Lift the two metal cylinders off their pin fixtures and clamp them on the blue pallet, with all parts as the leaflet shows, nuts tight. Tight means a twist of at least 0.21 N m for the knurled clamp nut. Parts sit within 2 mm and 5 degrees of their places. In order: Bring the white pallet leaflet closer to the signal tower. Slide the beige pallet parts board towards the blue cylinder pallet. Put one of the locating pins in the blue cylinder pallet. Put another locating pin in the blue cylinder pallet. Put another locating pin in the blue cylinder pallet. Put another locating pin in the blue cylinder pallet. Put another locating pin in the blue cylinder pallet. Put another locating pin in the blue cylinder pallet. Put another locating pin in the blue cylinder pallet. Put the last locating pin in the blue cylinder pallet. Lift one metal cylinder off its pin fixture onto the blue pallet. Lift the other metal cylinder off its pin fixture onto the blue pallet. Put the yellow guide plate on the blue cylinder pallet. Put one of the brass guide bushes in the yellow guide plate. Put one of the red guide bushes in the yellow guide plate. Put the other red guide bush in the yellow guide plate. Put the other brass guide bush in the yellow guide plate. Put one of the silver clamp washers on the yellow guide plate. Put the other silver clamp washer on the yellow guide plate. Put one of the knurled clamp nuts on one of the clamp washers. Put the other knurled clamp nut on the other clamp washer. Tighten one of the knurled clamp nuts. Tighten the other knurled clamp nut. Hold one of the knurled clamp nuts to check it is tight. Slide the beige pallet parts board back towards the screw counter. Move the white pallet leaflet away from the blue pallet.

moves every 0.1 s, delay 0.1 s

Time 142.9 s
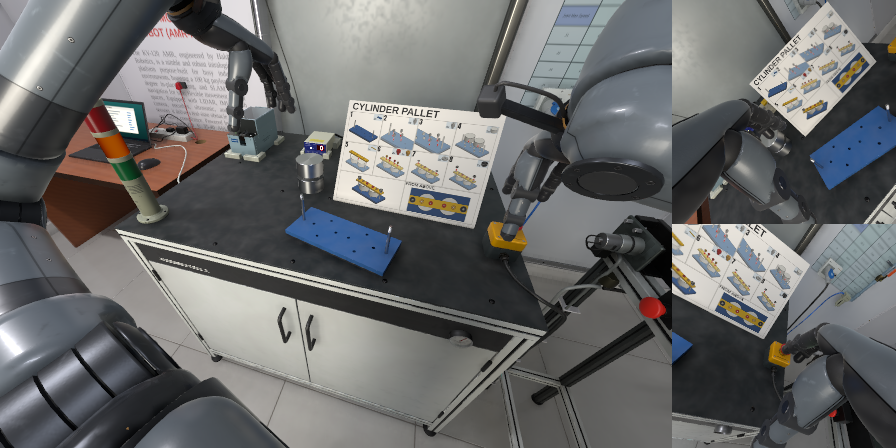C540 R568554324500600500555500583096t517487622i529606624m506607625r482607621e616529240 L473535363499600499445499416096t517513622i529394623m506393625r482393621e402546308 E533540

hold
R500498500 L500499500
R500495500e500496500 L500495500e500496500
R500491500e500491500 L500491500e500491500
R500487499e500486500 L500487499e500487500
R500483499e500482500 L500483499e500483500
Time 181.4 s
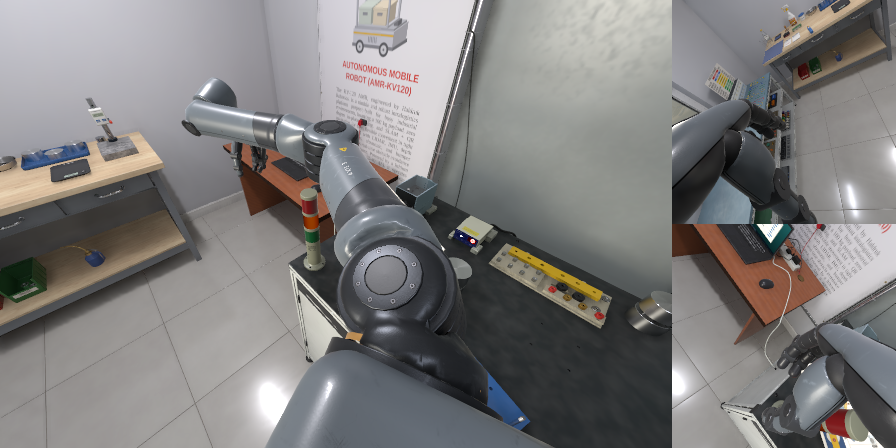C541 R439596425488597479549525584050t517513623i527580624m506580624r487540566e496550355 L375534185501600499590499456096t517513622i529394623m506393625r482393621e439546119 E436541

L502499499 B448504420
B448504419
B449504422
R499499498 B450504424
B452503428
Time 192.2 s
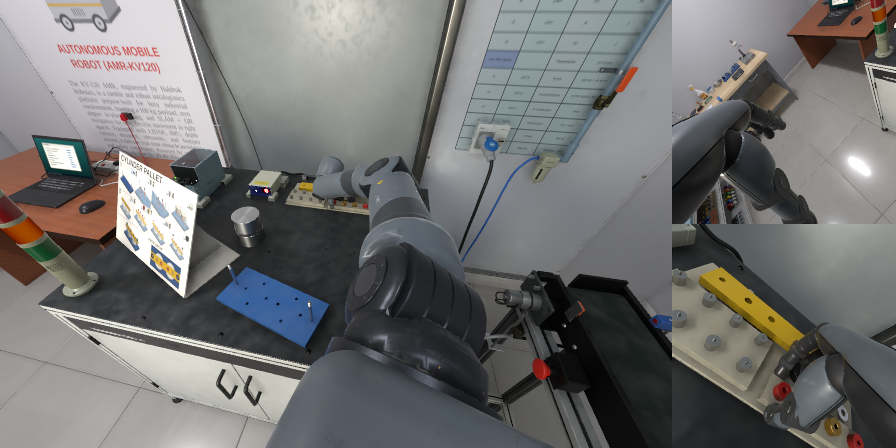C541 R502648458500600500521500598021t517517624i525566625m506544575r487540566e529567355 L375535184501600499590499456096t517513622i529394623m506393625r482393621e438547120 E436541

Rt501518496i499486495m500500497r500500498
Rt502528493i498477490r500500497
Rt502528492i498475489m500500497
Rt503528492i498474489m500500497r500500497
Rt503527493i498475490m500500497r500500497
Rt502521495i498480492m500500497
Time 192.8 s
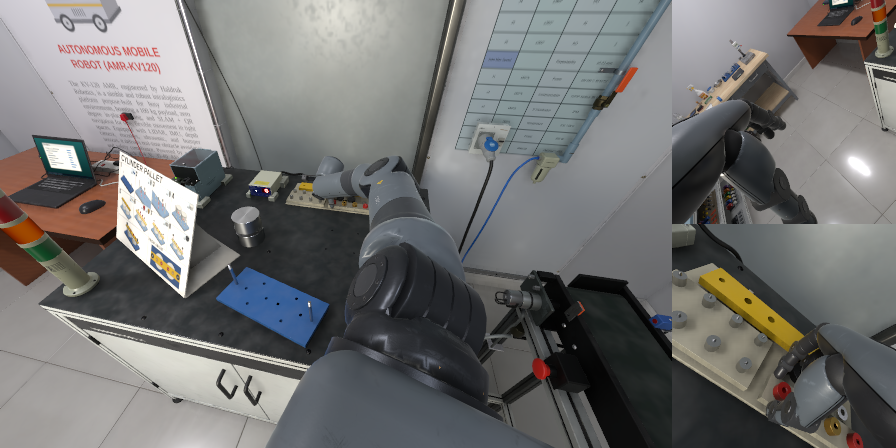C541 R502647458500600500522500598016t516521623i525564624m506544571r487540562e529567355 L375535184501600499590499456096t517513622i529394623m506393625r482393621e438547120 E436541

Rt502516497i499485495m500500497r500500497
Rt501511498i499490497m500500497r500501498
R501501497t501506499i499494498m500500499r500501500
R501502494t501507499m500500501r500500502
R501502492i499491498m500500503
R500501489i499488497r500500502
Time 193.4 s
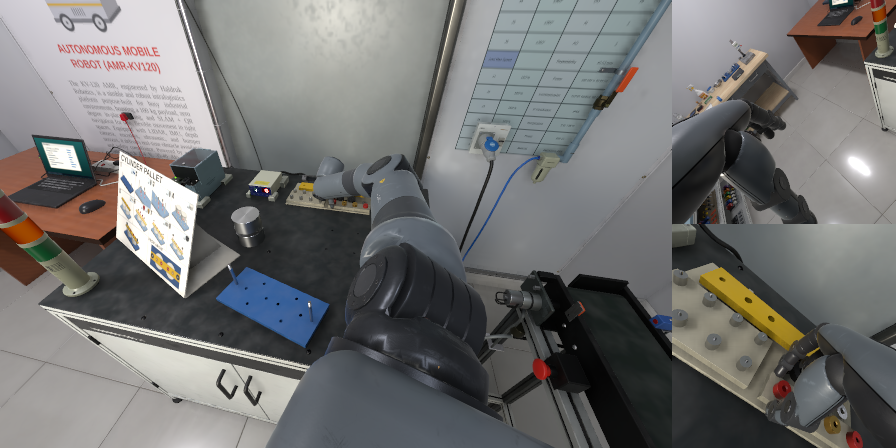C541 R502647457500600500522500598018t517521623i525567625m506544567r487541560e530566355 L375535184501600499590499456096t517513622i529394623m506393625r482393621e438547120 E436541

R499501486499501500500t500505499i499485496
R499502482t500504499i499482495
R498502478499501500500t500505499i498481495m500500499r500500499
R497502474499502500500t500506499i498480494
R497502469499502500500i498479494
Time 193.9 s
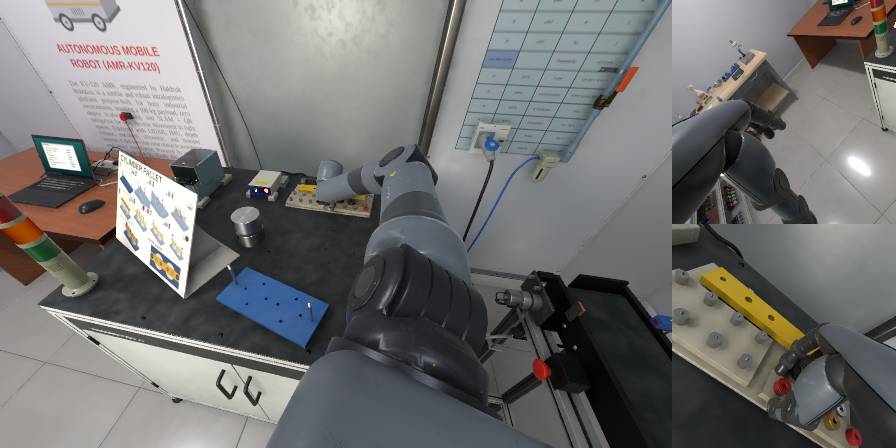C541 R502647451500600501523499597015t517525623i526570626m506544570r487541562e536560354 L375535184501600499590499456096t517513622i529394623m506393625r482393621e438547120 E436541

R496502465499502500500t501506499m500500499
R496502463499503500500r500500499
R496502462498503500500t501504499i499483495
R496502461498503500500t501500500i499488497r500500501
R495502461499503501500m500500501
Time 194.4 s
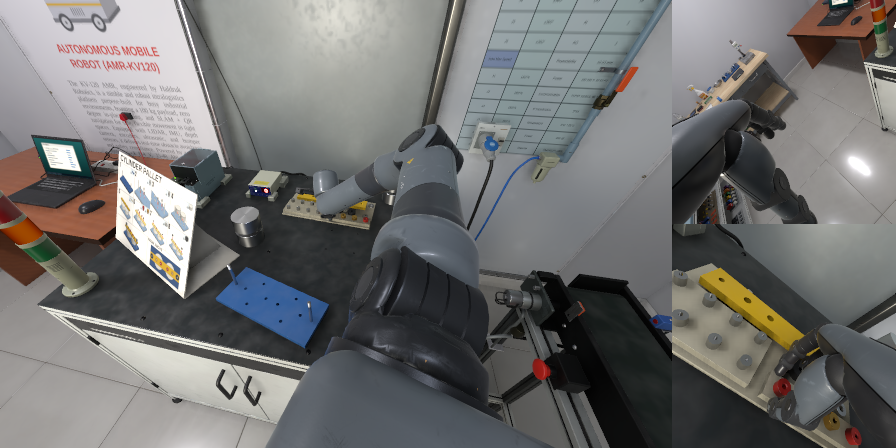C541 R500647437500600501528498596015t517526623i525569626m506544568r487541561e543551352 L375535184501600499590499456096t517513622i529394623m506393625r482393621e438547120 E436541

R495502461499503501500t500501500m500500502r500500502
R496502462498503500500
R495501462498503500500
R495501462498503500500
R496501461499503500500
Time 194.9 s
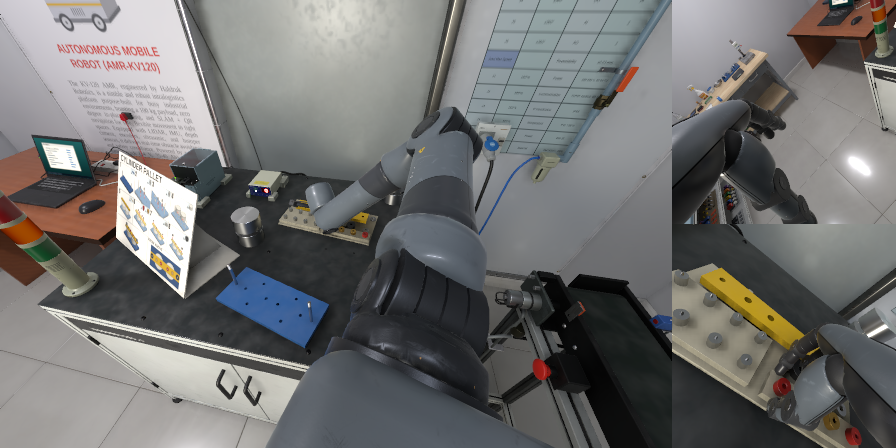C541 R498647418500600501535499594016t517525623i526570626m506544570r487541562e547544350 L375535184501600499590499456096t517513622i529394623m506393625r482393621e438547120 E436541

R496501461499502500500
R496501461499503500500
R495501462498503500500
R495501462498503500500
R496501462499503500500
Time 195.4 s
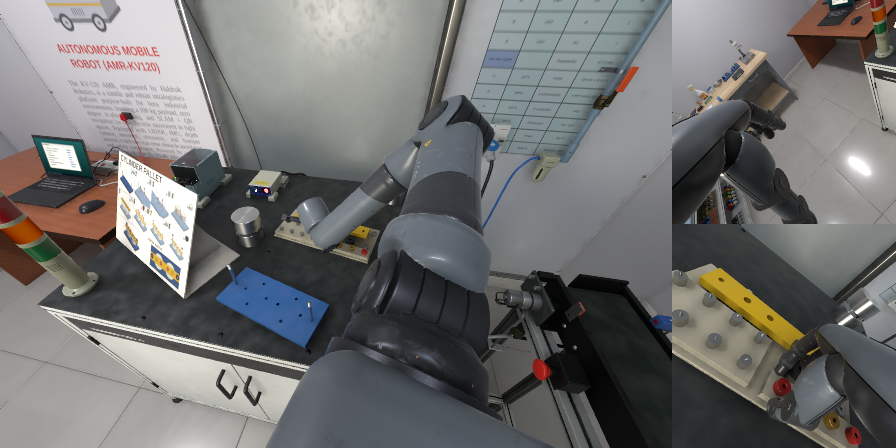C541 R496648400500600501540499592016t517525623i526570626m506544570r487541562e549540348 L375535184501600499590499456096t517513622i529394623m506393625r482393621e438547120 E436541

R496501464499503500500
R496500466499503500500
R497500470
R497501474499501501500t500503499i499489497
R497501479499502501500
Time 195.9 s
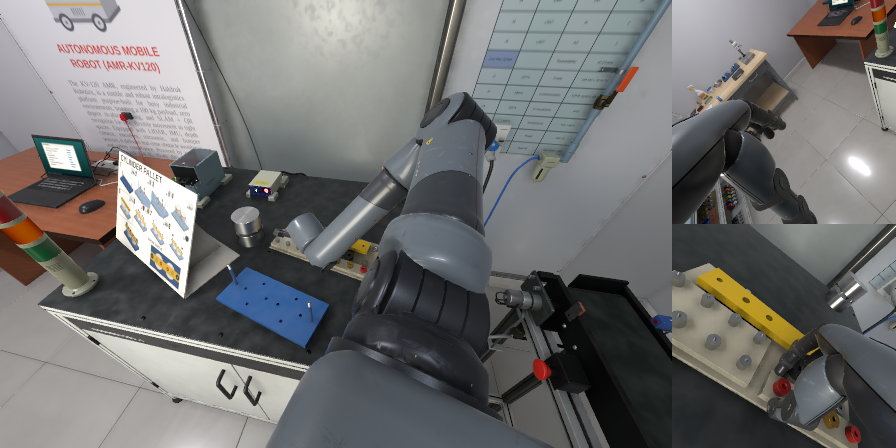C541 R495648384501600501545499589015t517525623i526569626m506544570r487541562e549539348 L375535184501600499590499456096t517513622i529394623m506393625r482393621e438547120 E436541

R498500482
R498500485t500501500i499488497
R498501486498500500500
R499503486498501500500t500501500
R499504488t501502500i499485497
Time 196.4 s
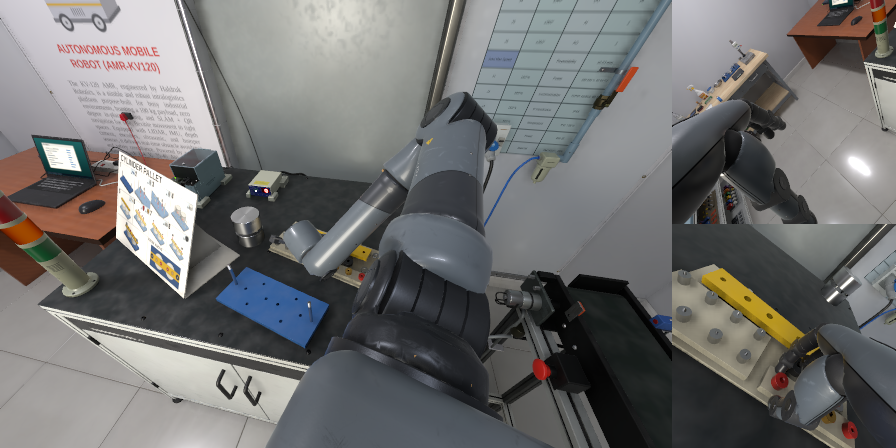C541 R494647378500600502547498588015t517527622i526572626m506544570r487541562e549539348 L375535184501600499590499456096t517513622i529394623m506393625r482393621e438547120 E436541

Rt500503499i498482496
Rt500503499i498480495m500500499r500500499
R500499499500500500500t500504499i498478495
Ri498477495
Rt500504500i498479495m500500499r500500499
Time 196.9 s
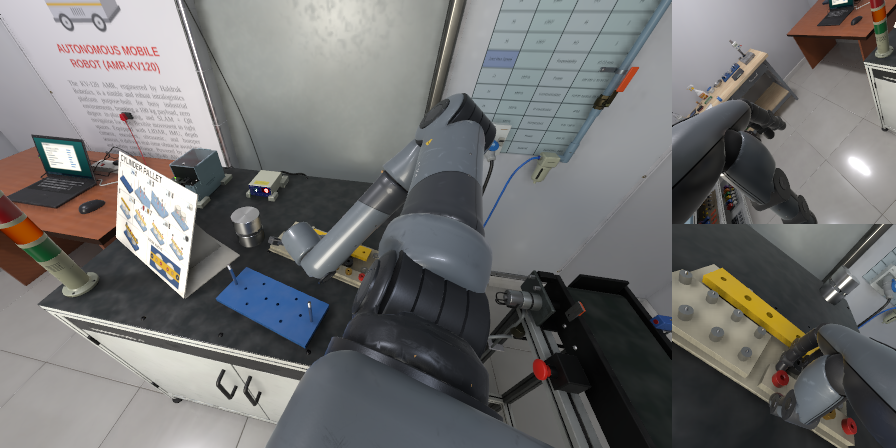C541 R494647377500600503548497588011t517531622i526572626m506544569r487541562e549540348 L375535184501600499590499456096t517513622i529394623m506393625r482393621e438547120 E436541

Rt501504499i499484495m500500499
Rt501504499i499483494m500500499r500500499
Rt501504499m500500499
Rt501500500i499487496m500499500
R499498495t500492501i500497498m500499504r500499503
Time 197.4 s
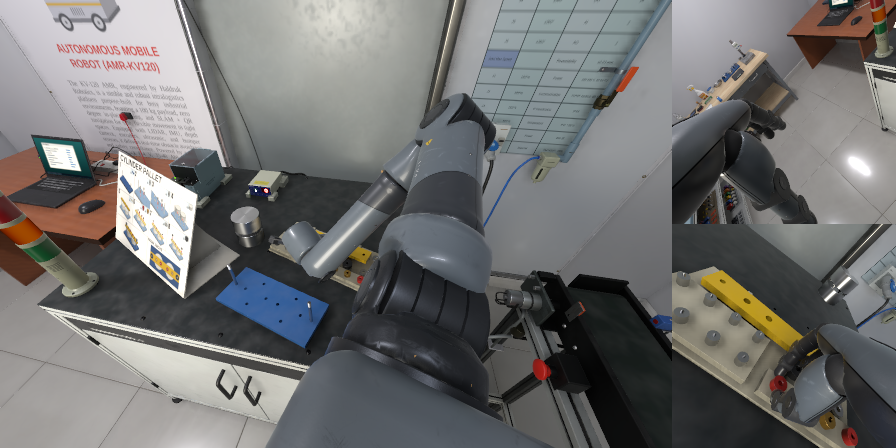C541 R494647378500600503548497588005t518534621i525566625m506544568r487541561e549540348 L375535184501600499590499456096t517513622i529394623m506393625r482393621e438547120 E436541

Rt499486502i500506499m500500506r500499505
R499497496t499486502i501508500m500500506r500500506
R499494498i500507500r500500504
R499492500
R500488501i500501500
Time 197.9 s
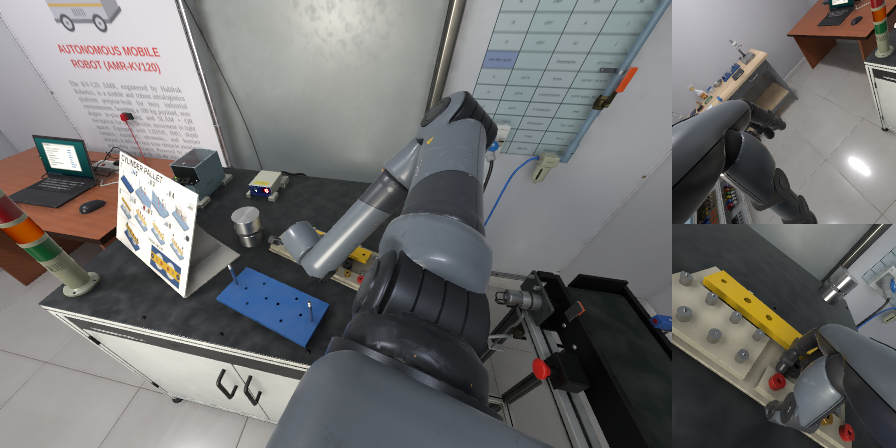C541 R494646377500600502547498588022t517520623i526574625m506543575r487540566e549539348 L375535184501600499590499456096t517513622i529394623m506393625r482393621e438547120 E436541

R500483501i500499500
R500480500
R500479500
R500486500
R500495500
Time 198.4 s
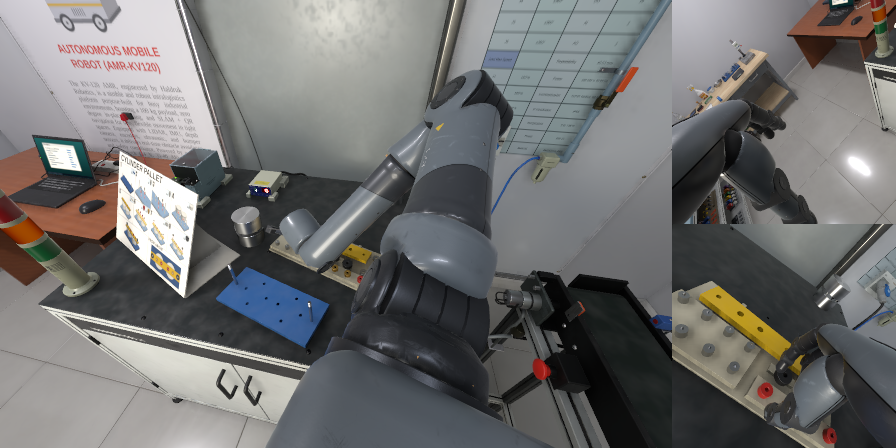C541 R494637377500600502547498588024t517518624i526574625m506543575r487540567e550531345 L375535184501600499590499456096t517513622i529394623m506393625r482393621e438547120 E436541

hold
hold
R500500500
R500497500 L500497499
R500491500e500492500 L500492499e500492500
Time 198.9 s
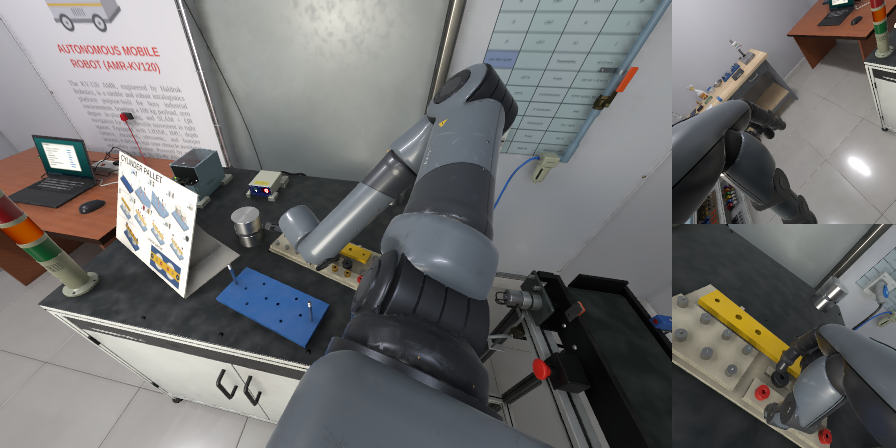C541 R494635377500600502547498588024t517518624i526574625m506543575r487540567e550530345 L375535184501600499590499456096t517513622i529394623m506393625r482393621e438547120 E436541

R500485500e500485501 L500485500e500485500
R500479500e500480501 L500479500e500479500
R501476500e500476499 L501475500e500476500
R500472500e500473497 L501472500e500473501
R500477500e500477499 L500477500e500477501
